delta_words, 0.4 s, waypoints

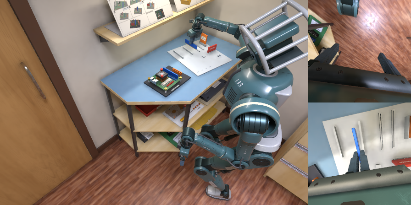R 280 783 1378, -13 97 19, 82 0 58, 6. L 158 1027 540, 0 100 0, -31 0 -95, 110. Base. Camera 1697, -1 73 68, 100 2 0

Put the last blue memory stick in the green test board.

R left 75 up 14 near 129 ccw 4 close 6 L right 0
